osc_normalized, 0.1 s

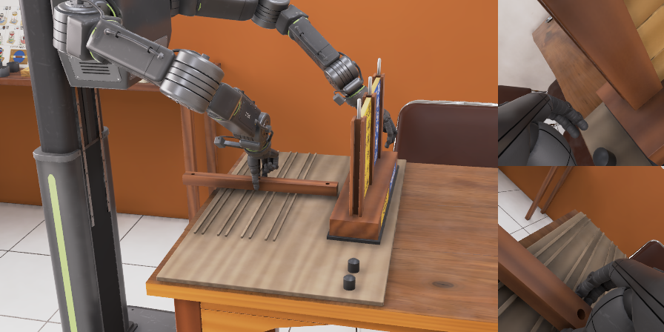R 374 23 801, 0 0 -100, -4 100 0, 27, tips 13 18 105, 20 58 106, 5 58 105, -9 34 56, -18 33 50. L 622 270 831, -1 0 -100, -100 -1 1, 46, tips 12 -10 105, 20 -68 105, 5 -69 105, -8 -34 56, -18 -33 50. Base. Camera 828 -1475 1479, -28 88 -38, 96 29 -3

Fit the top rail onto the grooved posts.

[-0.001, -0.001, 0.017, 0.000, 0.000, 0.000, 0.69, 0.000, 0.050, -0.011, 0.001, -0.029, -0.004, -0.006, -0.024, -0.005, 0.000, 0.000, -0.007, -0.002, 0.000, -0.007, 0.000, 0.000, 0.000, 0.000, 0.000, 0.000, -0.15, 0.000, 0.000, 0.000, 0.000, 0.000, 0.000, 0.000, 0.000, 0.000, 0.000, 0.000, 0.000, 0.000, 0.000, 0.000, 0.000, 0.000, 0.000]
